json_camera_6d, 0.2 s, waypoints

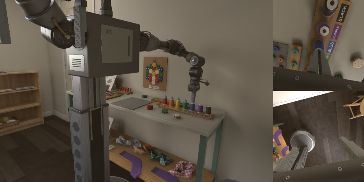R -148 -88 277, -2 98 22, -62 16 -77, 110. L 423 68 1232, -2 98 22, -62 16 -77, 4. Base. Camera 1226, 2 -98 -22
{"right": {"position": [-0.148, -0.088, 0.277], "rotation": [0.785, 0.151, -0.601, -0.619, 0.161, -0.768], "gripper": 0.110}, "left": {"position": [0.423, 0.068, 1.232], "rotation": [0.784, 0.150, -0.602, -0.620, 0.162, -0.768], "gripper": 0.004}, "base": [0.000, 0.000, 0.000]}

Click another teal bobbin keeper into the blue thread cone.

{"right": {"position": [-0.147, -0.089, 0.277], "rotation": [0.785, 0.151, -0.601, -0.619, 0.160, -0.769], "gripper": 0.110}, "left": {"position": [0.422, 0.064, 1.231], "rotation": [0.785, 0.152, -0.601, -0.620, 0.158, -0.769], "gripper": 0.000}, "base": [0.000, 0.000, 0.000]}
